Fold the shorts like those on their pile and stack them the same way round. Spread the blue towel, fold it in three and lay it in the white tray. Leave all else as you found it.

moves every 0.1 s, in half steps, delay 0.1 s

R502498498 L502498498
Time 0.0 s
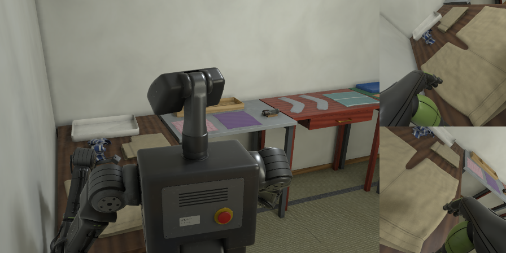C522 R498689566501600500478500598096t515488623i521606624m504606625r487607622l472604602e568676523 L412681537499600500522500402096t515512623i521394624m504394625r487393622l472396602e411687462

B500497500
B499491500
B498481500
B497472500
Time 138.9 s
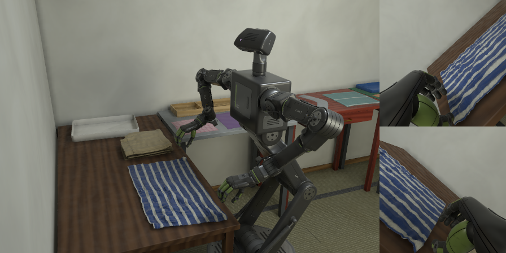C522 R491704690467593481420462454036t515521625i521572625m504572625r487573622l472575610e522632778 L538703560463593497592537507036t515479624i521427625m504428625r487427622l473425609e615611529

hold
Le514506502
hold
Le518508503
Le520508503
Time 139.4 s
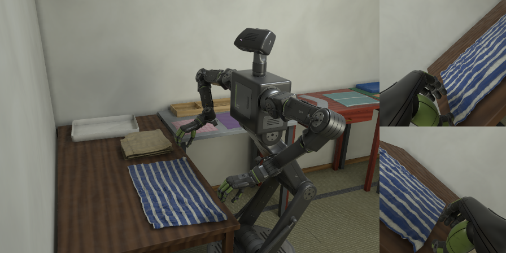C522 R491704690467593481420462454036t515521625i521572625m504572625r487573622l472575610e522632778 L538703560463593497592537507036t515479624i521427625m504428625r487427622l473425609e616612529

hold
Le513510504
hold
Le510508504
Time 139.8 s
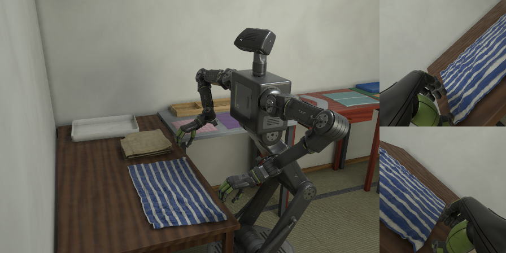C522 R491704690467593481420462454036t515521625i521572625m504572625r487573622l472575610e522632778 L538703560462593497592538507036t515479624i521427625m504428625r487427622l473425609e620614530

hold
Le511508504
hold
Le510508504
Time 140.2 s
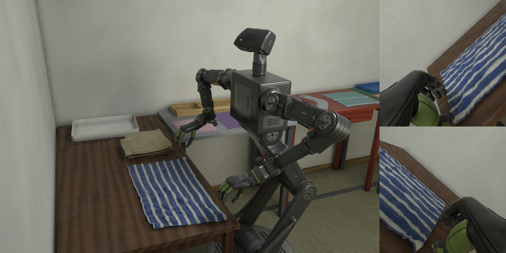C522 R491704690467593481420462454036t515521625i521572625m504572625r487573622l472575610e522632778 L538703560463593497592538507036t515479624i521427625m504428625r487427622l473425609e622615531

hold
hold
hold
hold
B501501503
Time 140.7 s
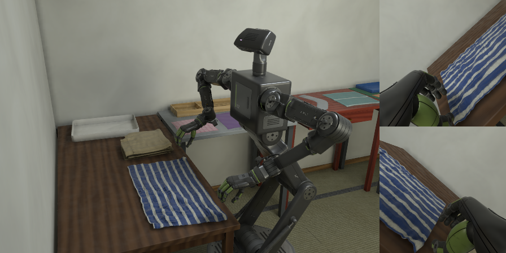C522 R491704690467593481420462454036t515521625i521572625m504572625r487573622l472575610e522632778 L538703560463593497592538507036t515479624i521427625m504428625r487427622l473425609e623616531

B507506514
B516514532
B525522549
R494500489502500498500 B529526559
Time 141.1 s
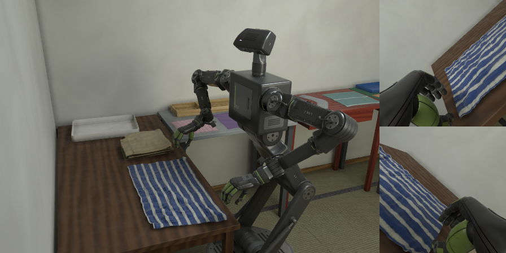C522 R487704681468592479423462449036t515521625i521572625m504572625r487573622l472575610e515632772 L542703553463593494592538513036t515479624i521427625m504428625r487427622l473425609e627616529

B530527561
B528526557
B523521546
B515513530
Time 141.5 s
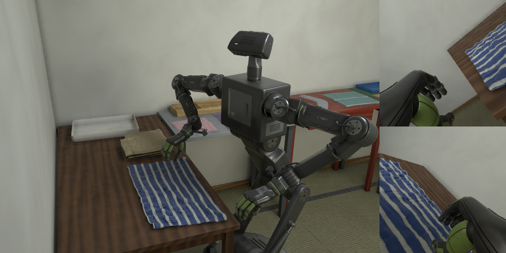C522 R477704645473593475433463436036t515521625i521572625m504572625r487573622l472575610e489632742 L553704529465593488588537529036t515479624i521427625m504428625r487427622l473425609e642616523

hold
hold
hold
hold
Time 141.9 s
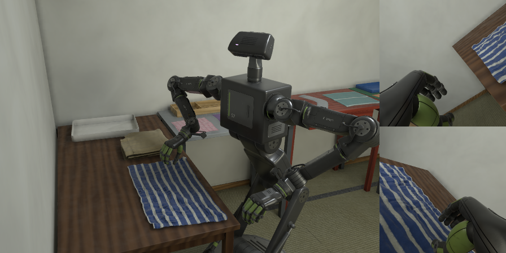C522 R476704640473593474435463434036t515521625i521572625m504572625r487573622l472575610e482632733 L557703527465593487587538532036t515479624i521427625m504428625r487427622l473425609e647615522

hold
hold
hold
hold
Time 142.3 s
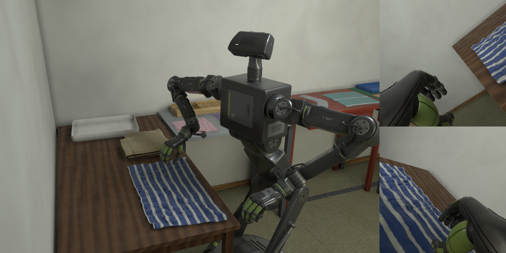C522 R476704640474593474435463434036t515521625i521572625m504572625r487573622l472575610e482632733 L557703526465593487587538532036t515479624i521427625m504428625r487427622l473425609e647616522

hold
R496500497505492497500 L491500503501500492500
R494500489509484495500 L479504504505502485500m500499500r500499500l500499500
R489500480511480494500 L466510510507502483500
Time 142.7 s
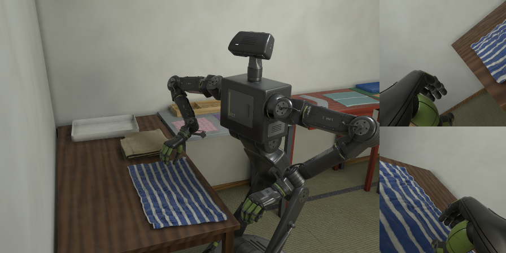C522 R476704639476594475437465431036t515521625i521572625m504572625r487573622l472575610e482632733 L556704527469594487588534532036t515479624i521427625m504427625r487427622l473425609e646616522

R485500471511480494500i500501500m500501500r500501500 L455514513507502483500
R481502460511480494500 L446518517507504483500
R479502456511480494500 L444520519505504483500t500501500i500499500
R478502450511480494500 L446520521505502483500
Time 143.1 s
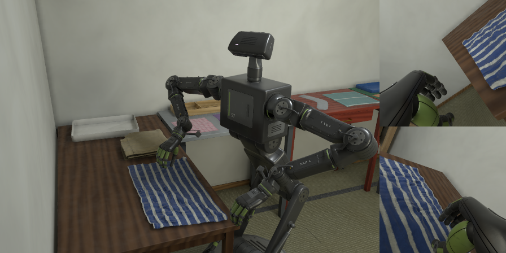C522 R473705632484597480447474419037t515521625i521573625m504573625r487574622l472575610e480631730 L546708530480598493593521531037t515479624i521427625m504427625r487426622l473424609e642626519

R479504446511482494500 L451518524507502483500
R478504439511482494500 L461514524507502483500
R478504437511480494500t500499500l500501500 L472510522505506483500
R479504435511480494500 L482506519502516488500
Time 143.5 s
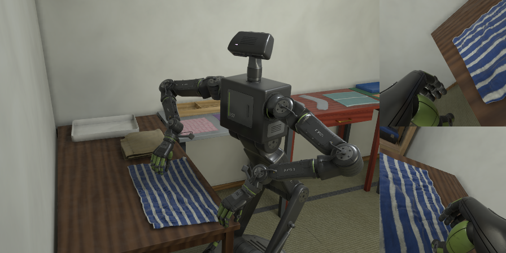C522 R468706620491599486458484411037t515521625i521573625m504573625r487574622l472575610e472634720 L537712534493600498595507530038t515480624i521427625m504427625r487426622l473424609e631639516

R481504436511480494500e456488425 L491502519501528496500l500499500
R485504436511480494500e459480422 L497500520500532500500
R488504439511482496500e465480421 L499500520500534502500
R492504442511482494500 L497502520500534500500
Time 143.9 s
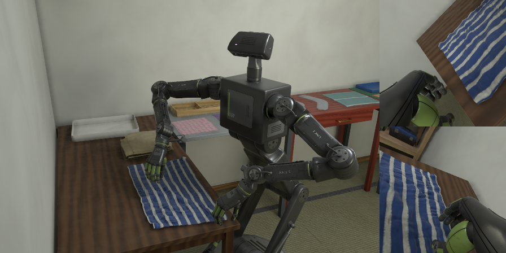C522 R464707606497600494472493404038t515520625i521573625m504573625r487574622l472576610e463632704 L534713539497600499599503511038t515480624i521427625m504427625r487426622l473424609e627641514

R493504444511480494500i500501500m500501500r500501500 L497502520500534500500
R497504445507482497500 L497500520500534500500
R502504443502484500500 L499500520500532500500
R506504440500486500500 L499500520500534500500
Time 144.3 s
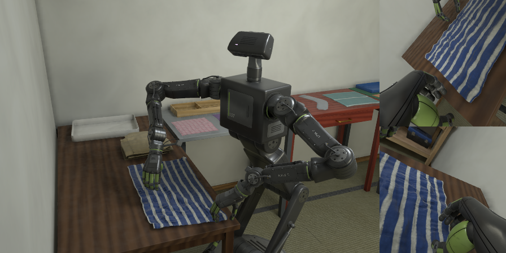C522 R463709594500600500485500401039t515520625i521574625m504574625r487575622l472576610e457627687 L533713543497600500599502485038t515480624i521427625m504427625r487426622l473424609e626640513

R507504434498486500500 L499500520498534500500
R508506430498484500500 L497500520498534500500
R508508428500484500500e504496419 L499500520500534500500t500501500i500499500m500499500r500499500
R511506427500486502500e508498418 L499500516500534500500
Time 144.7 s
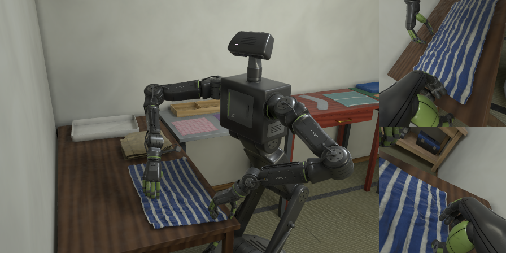C522 R465711579501600500497500400039t515520625i521574625m504574625r487575622l472576610e457627672 L533714547498600500592502461038t515480624i521426625m504427625r487426622l473424609e622639512

R511506427498486502500e512506421 L499498516500534500500
R513508427498484500500 L499500518500534500500e475502494
R512506431500484500500 L499498518498534500500
R512504433500484500500 L498498514498534500500
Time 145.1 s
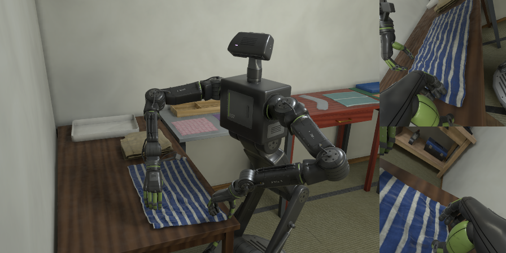C522 R467713562500600500509500400039t515520625i521574625m504574625r487575622l472576610e459628654 L533714550498600500579502439040t515481624i521426625m504426625r487425622l473424609e618639511

R511508437500486500500 L502500514500534498500
R510504443498486502500 L500498512500534500500
R511504449498484502500 L500498512500534500500l500499500
R509504459498484500500 L500498510498534500500
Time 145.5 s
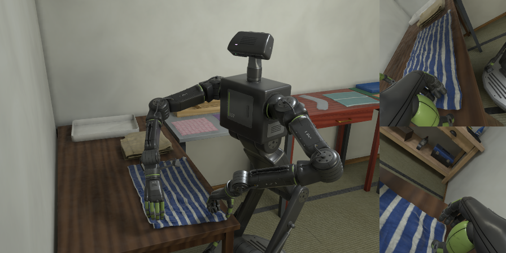C522 R469714548500600500520500402039t515520625i521574625m504574625r487575622l472576610e465636642 L532715552499600500561501421040t515481624i521426625m504426625r487425622l473424609e613640510

R506502466500484500500t500499500l500501500 L499498508498534500500
R504500478500486502500 L499498506500534498500
R504500487498486502500 L499498504500532498500
L501498504500520500500
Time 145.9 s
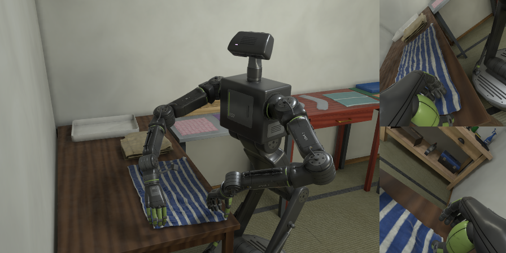C522 R470715541500600500531500405040t514519625i521574625m504574625r487575622l472577610e471642634 L532715553500600501539501408040t515481624i521426625m504426625r487425622l473423609e607642510

R502496500500496500500
hold
hold
R499498504
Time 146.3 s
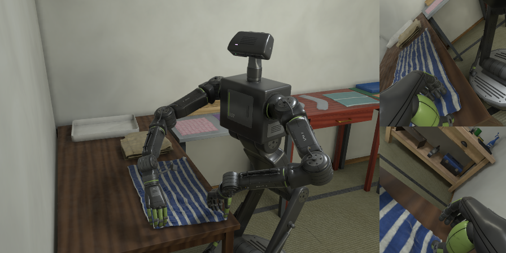C522 R471715541500600500534500406040t514519625i521574625m504574625r487575622l472577610e473643632 L532715553500600501533501406040t515481624i521426625m504426625r487425622l473423609e605643510

hold
R499498506 L499498504498500500500
R501498506 L501498504
hold
hold
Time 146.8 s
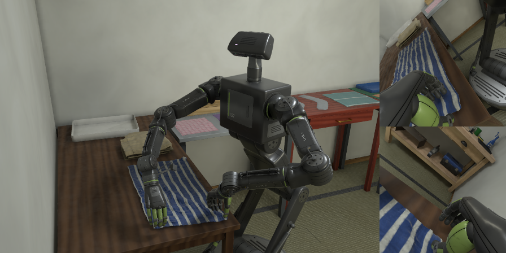C522 R470715541500600500534500406040t514519625i521574625m504574625r487575622l472577610e472643633 L532715553500600500533500406040t515481624i521426625m504426625r487425622l473423609e605643510

hold
R499504504 L500504502
R497510506 L498512502
R497518508 L495518503502500500500
R495520507498500500500 L493520503
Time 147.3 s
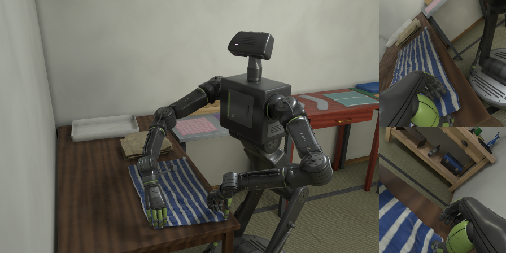C522 R470717541500600500534500406040t514519625i521574625m504574625r487575622l472577610e473644633 L532716553500600500533500406040t515481624i521426625m504426625r487425622l473423609e605644510

R495522505 L493522503
R495522507 L495522503e487508502
R497518506 L496518501e490504500
R497514506 L496512501
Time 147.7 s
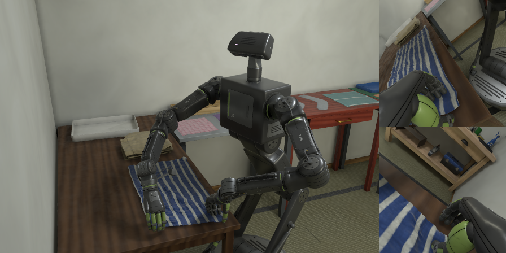C522 R469722542500600500534500406040t514519625i521574625m504574625r487575622l472577610e474647633 L531721554500600501533501406040t515481624i521426625m504426625r487425622l473423609e603646511

R499506504 L499506504502500500500
Lm500499500
Rt500499500 L502504502500500500500
hold
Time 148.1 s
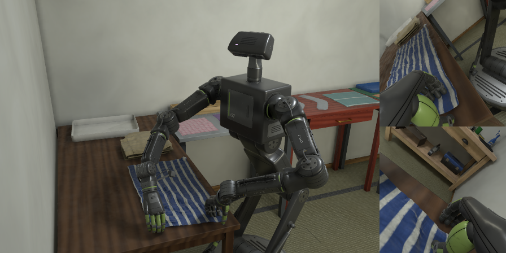C522 R468724542500600500534500406040t515520624i521574625m504574625r487575622l472577610e475649632 L530723553499600502533502406041t515482624i521426625m504426625r487425622l473423609e602647511

hold
R499504504t500501500i500499500r500495500l500496500 Lr500502500l500503500
Rt500506499i500496499m500498499r500494500l500494500 L499506504t500494500i500502500m500501500r500505500l500506500
Rt500503500i500497500m500497500r500498500l500498500 Lt501485498i500507499m500504499l500505500
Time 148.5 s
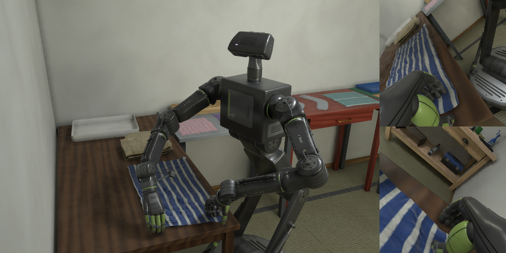C522 R468724542500600500534500406039t516520624i521573625m504574625r487572622l472575610e475649632 L530723553499600501533501406041t515482624i521426625m504425625r487426622l473425609e602646511

Rt500508499i500496500m500498500r500498500l501497500 L501506504t501482497i499508499m500504499
R502504502t500503500i500498500m500497500r500500499l501500500 L501506506t502475493i499512497m500507498r500503500l500502500
Rt500507499i500497499r500496500l500496499 L501504506t502477492i499513497m500508498r500504500l500504500
Rt499502501i500498500m500496500r500498500l500498499 Li500512497m500508499r500505500l500505500
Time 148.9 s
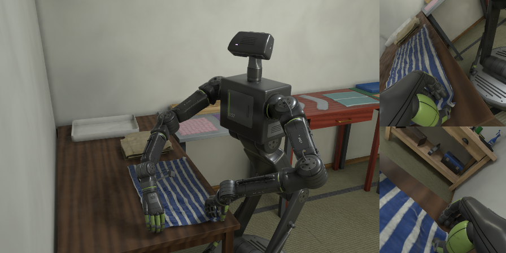C522 R468724542500600500534500406031t515524624i521569625m504571625r487569621l473572610e475649632 L530723554499600502533502406011t517460620i520437623m504432623r487431622l472429609e601647511

Rt500505500i500497500m500499500r500496500l500496500 L502502502t500492498i500508499m500506500r500505500l500505500
Rt500502501i500498501m500496501r500499500l500499500 Lt500495499m500504500r500505500l500505500
Rt500506499i500498500m500498500r500496500l500497500 L501502504i500508499m500504500r500505500l500505500
Rt501515496i500493498m500495499r500496500l500496500 Lt500496499r500504500l500504500
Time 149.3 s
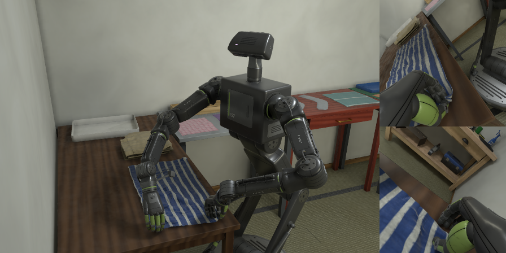C522 R468724542500600500534500406026t515526624i521566625m504567626r487566622l472568609e475649632 L530723555499600502533502406000t517454618i520440623m504439623r487438622l472436609e601647511

Rt500505500i500496500m500495500r500497500l500497500 Lt500497500i500506499m500503500r500503500l500503500
L501504504r500503500l500503500
Rt500501500i500499500m500499500r500497500l500497500 L501504504498500500500t500495499i500507498m500503500
Rt501515495i500492497m500495498r500495500l500495500 L501504504t500494498i500507498r500502500l500502500
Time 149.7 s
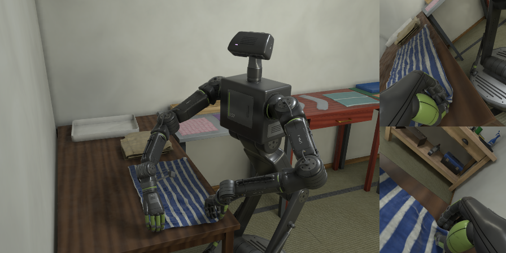C522 R468724542500600499534499406013t515534623i521562625m504562625r487562622l472564609e476649632 L530723555499600502533502406000t517456620i520442624m504441624r487442622l472440609e601647511

Rt503525490i500486495m501492497 L501504504t500490496i500509497m500504499r500502500l500502500
L501504506t501486494i500512496m501505498
R502500502r500498500l500498500 Lt501485493
Rt502517492i499489496m500494498r500498500l500498500 L501504506t501484492i499513495m500504498r500501500l500501500
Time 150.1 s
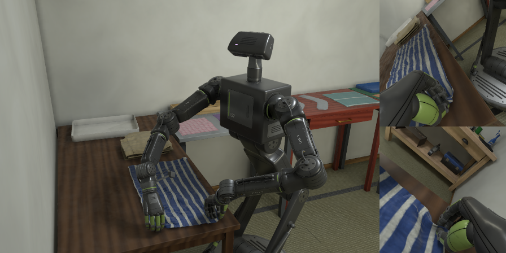C522 R468724542500600499534499406000t516543621i521557624m505559624r487558622l472560609e475649632 L529723555499600501534502406000t518455620i521442624m504444623r487444622l472442609e601647511

Rt502518492r500498500l500498500 Lt501483492m500504498r500502500
Ri499488496m500493498r500498500 L503504507i499514495l500501500
Rl500499500 Li499514495m500505499
Rt502519491i499487495l500498500 Lt501483492l501501500
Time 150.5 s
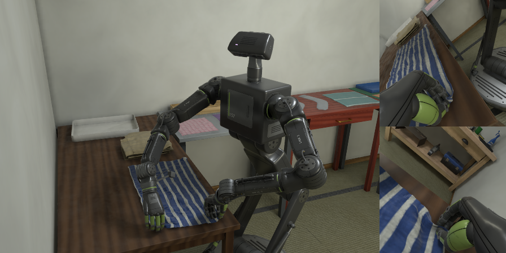C522 R468724542500600499534499406000t516543621i521557624m504558624r487555622l472557609e476649632 L529723556499600501533502406000t518455620i522442625m504444623r487446622l472443609e601647511

Ri499487495m500493497r500499500 Li498515494r500501500l501502500
L501506504t501481492m500505498
Rt502520491r500499500 Lr500501500l500501500
Rm500493497 L502506502498500500500i500516494r500501500
Ri499486495 L502506502t502481491i500517494m501505498r500501500l500501500
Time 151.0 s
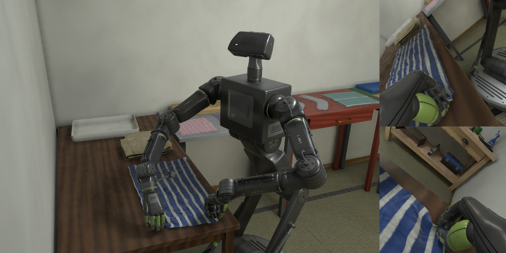C522 R468724542500600499534499406000t516543621i521557624m504558625r487554622l472555609e476649632 L529723556499600502533502406000t517455621i520442625m504445624r487447622l473445609e600647511

Rm501492497r500499500l500499500 Lm501506498r500501500
Lt501480490i499518493r500501500l500501500
Rt502521490m501492497 Lr500501500l500501500
Ri500486495r500499500 L502506502m500506497r500501500l500501500
R499496504502502500500 L501500504500500500500
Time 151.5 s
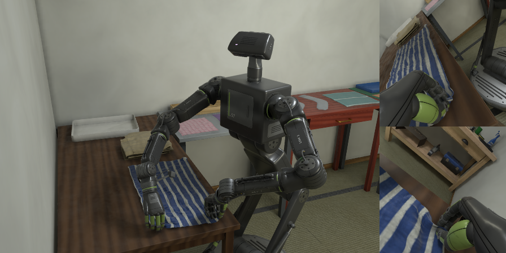C522 R468724542500600499534499406000t516543622i520557625m504557625r487553622l472555609e476649632 L529723556499600501533501406000t517455621i520442626m504446624r487449622l473447609e600647511

R499488504504500501500m500492497 L501492504
R499474506504500503500t502522490i499485494m500492497l500499500 L501478506502500500500
R501462508504500503500r500499500e483468505 L499464508
R500456512t502523489m501492496e481464507 L498456512502500500500
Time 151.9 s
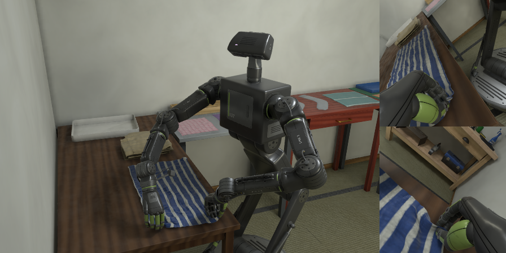C522 R468722542500600501534501406000t516543622i521557625m504557625r487552622l472554609e474647632 L529721556499600502533502406000t517455621i520442626m504447624r487449622l473447609e601647511

R498452512504500501500i499484494m501491496l501499500 L498452514504500501500
R498452512504500501500 L498452514
R498454514 L498456514502500500500
R495456519 L495456519498500500500
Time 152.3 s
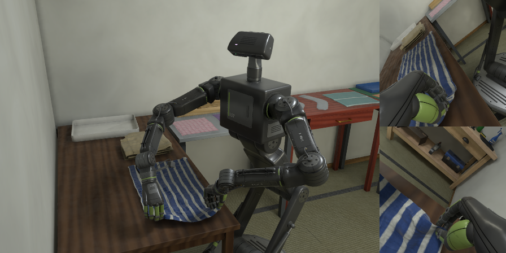C522 R467712544499600504533504406000t517543622i522557626m505557625r487551622l473553609e470639634 L529711559499600504534504406000t517455621i520442626m504447624r487449622l473447609e602643510

R491456527496500499500r500499500 L493456527496500499500
R490454535492500497500i498484493 L490454537494500499500
R487454540492500497500 L489454543492500497500e464482496
R487454540492500497500 L488456545492500497500
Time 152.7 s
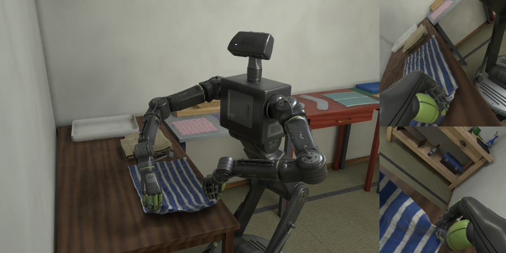C522 R466703549499600502533502406000t517542623i522557626m505557625r487550622l473553609e465634642 L527702563499600502534502406000t517455621i520442626m504447624r487449622l473447609e599641509

R488460536494500497500 L489460541494500497500
R491470529494500499500e486484532 L493470531494500497500
R494480521494500499500 L496478522494500499500
R500490512 L498488512t502479490r500501500
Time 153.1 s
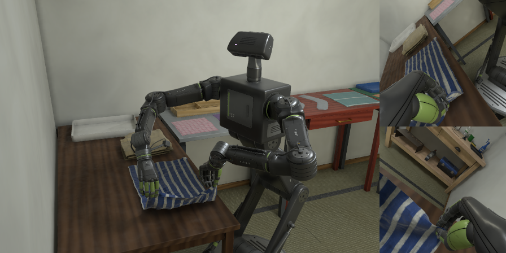C522 R463695556501600497533496406000t516543622i521557625m505557625r487550622l473553609e460630652 L525694571502600497534496406000t517455622i520442626m504447624r487449622l473447609e591638509

hold
R502498500 Li500519493l500501500
hold
R502498502 Lt502479489
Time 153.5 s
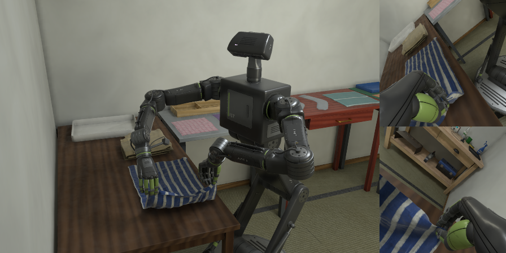C522 R462694558501600495533495406000t516543622i521557625m505557625r487550622l473553609e459629654 L524693573501600495534495406000t517455622i519441626m504447624r487450622l473448609e590637509

Lt502478489i500519492m501506498r500501500l500501500
hold
R504498501
Li502520492
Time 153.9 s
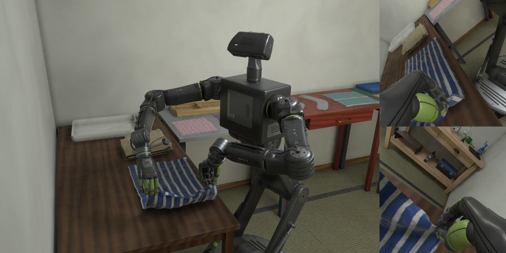C522 R462694558502600495533495406000t516543622i521557625m505557625r487550622l473553609e459629654 L524693573501600495534495406000t516455622i518442626m504449624r487451622l472449609e590637509

hold
hold
Ll500501500
Li497516493r500501500
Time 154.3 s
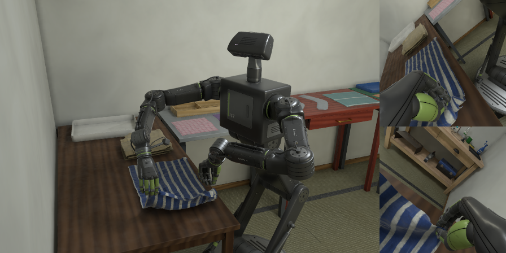C522 R463694557502600495533495406000t516543622i521557625m505557625r487550622l473553609e459629654 L524693572501600495534495406000t516451621i523446625m504450624r487451622l472449609e590637509

Lm500505498
B499497500
Lr500497500l500497500 B497488500
B493475500
